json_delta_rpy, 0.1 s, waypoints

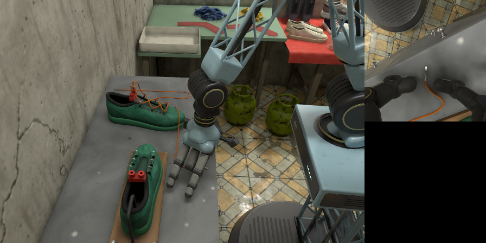R 476 99 13, 0 0 -100, 46 89 0, 26, tips 0 -26 158, 30 123 159, 0 24 160, -30 125 157. Camera 481 700 701, 7 -75 -65, -99 -10 1

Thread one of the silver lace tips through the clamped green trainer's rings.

{"arm": {"position": {"x": 0.5, "y": 1.6, "z": -11.1}, "rotation": {"roll": -0.4, "pitch": -0.4, "yaw": -0.2}, "thumb": {"thumb_x": 0.0, "thumb_y": -0.4, "thumb_z": -0.1}, "index": {"index_x": 0.0, "index_y": 2.5, "index_z": -2.4}, "middle": {"middle_x": 0.0, "middle_y": 0.7, "middle_z": 0.0}, "ring": {"ring_x": 0.0, "ring_y": 0.3, "ring_z": -0.2}}}
